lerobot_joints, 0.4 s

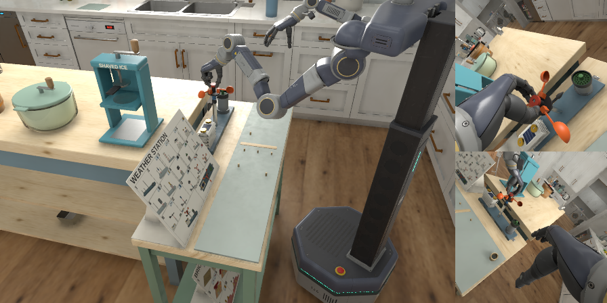R joints 40 74 -64 81 86 -68 -22, 584 -115 1122, 10 14 -99, 57 80 17, 96, tips 15 -12 123, 21 106 124, 4 106 125, -13 107 122, -28 104 102. L joints 28 53 -34 76 16 -86 22, 640 280 1042, 0 0 -100, -97 -24 0, 17, tips 18 -31 124, 23 -66 125, 6 -59 124, -10 -42 56, -22 -42 51. Torso joints 658. Base. Camera -353 1214 1705, 56 -57 -61, -73 -69 -2
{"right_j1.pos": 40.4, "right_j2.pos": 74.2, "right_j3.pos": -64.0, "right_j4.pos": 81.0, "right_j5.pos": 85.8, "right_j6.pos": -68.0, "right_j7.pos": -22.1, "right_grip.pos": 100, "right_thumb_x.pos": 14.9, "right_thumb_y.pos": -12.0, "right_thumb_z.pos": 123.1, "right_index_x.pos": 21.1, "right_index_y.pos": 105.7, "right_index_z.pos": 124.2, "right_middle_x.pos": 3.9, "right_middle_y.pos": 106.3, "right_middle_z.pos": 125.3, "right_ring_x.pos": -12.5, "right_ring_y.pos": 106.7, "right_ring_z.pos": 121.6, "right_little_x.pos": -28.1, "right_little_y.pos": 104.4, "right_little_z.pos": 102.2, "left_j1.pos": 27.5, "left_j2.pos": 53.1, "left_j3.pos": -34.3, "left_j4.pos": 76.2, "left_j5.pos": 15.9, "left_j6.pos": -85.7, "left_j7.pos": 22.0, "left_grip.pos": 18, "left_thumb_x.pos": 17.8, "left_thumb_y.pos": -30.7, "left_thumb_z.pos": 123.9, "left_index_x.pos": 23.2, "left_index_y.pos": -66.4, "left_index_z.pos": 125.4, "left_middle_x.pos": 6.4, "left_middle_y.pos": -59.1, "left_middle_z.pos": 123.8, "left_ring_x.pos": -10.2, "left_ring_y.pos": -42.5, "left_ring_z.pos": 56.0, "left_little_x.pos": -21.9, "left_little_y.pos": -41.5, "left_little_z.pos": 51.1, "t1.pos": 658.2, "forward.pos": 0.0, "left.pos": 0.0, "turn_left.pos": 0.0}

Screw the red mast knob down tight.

{"right_j1.pos": 40.7, "right_j2.pos": 74.1, "right_j3.pos": -63.9, "right_j4.pos": 81.3, "right_j5.pos": 85.9, "right_j6.pos": -68.1, "right_j7.pos": -22.2, "right_grip.pos": 100, "right_thumb_x.pos": 14.9, "right_thumb_y.pos": -12.0, "right_thumb_z.pos": 123.1, "right_index_x.pos": 21.1, "right_index_y.pos": 105.6, "right_index_z.pos": 124.3, "right_middle_x.pos": 3.9, "right_middle_y.pos": 106.3, "right_middle_z.pos": 125.3, "right_ring_x.pos": -12.6, "right_ring_y.pos": 106.7, "right_ring_z.pos": 121.6, "right_little_x.pos": -28.2, "right_little_y.pos": 104.3, "right_little_z.pos": 102.2, "left_j1.pos": 29.9, "left_j2.pos": 54.1, "left_j3.pos": -32.9, "left_j4.pos": 74.1, "left_j5.pos": 27.3, "left_j6.pos": -82.5, "left_j7.pos": 4.6, "left_grip.pos": 0, "left_thumb_x.pos": 11.9, "left_thumb_y.pos": -57.6, "left_thumb_z.pos": 113.1, "left_index_x.pos": 21.4, "left_index_y.pos": -47.4, "left_index_z.pos": 119.2, "left_middle_x.pos": 6.3, "left_middle_y.pos": -54.0, "left_middle_z.pos": 121.2, "left_ring_x.pos": -10.6, "left_ring_y.pos": -42.0, "left_ring_z.pos": 56.4, "left_little_x.pos": -21.5, "left_little_y.pos": -41.5, "left_little_z.pos": 51.1, "t1.pos": 658.2, "forward.pos": 0.0, "left.pos": -0.1, "turn_left.pos": 0.0}
